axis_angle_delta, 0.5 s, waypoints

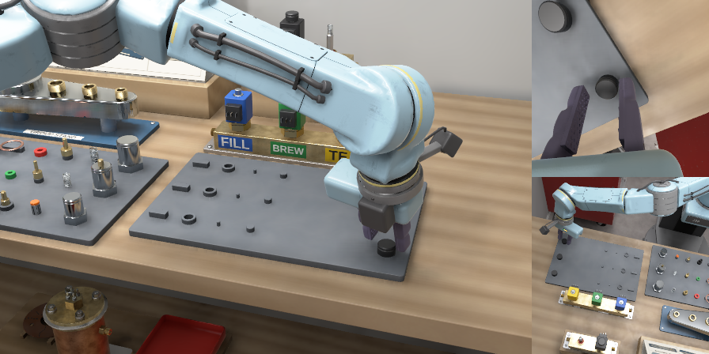R 445 -586 35, 29 -10 -95, -33 -94 0, 32. Camera -237 -680 496, 82 31 -49, 34 -94 -3

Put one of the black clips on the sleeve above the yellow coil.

position: 0.1 0.4 -0.9; rotation: -0.60 0.65 0.47 0.1
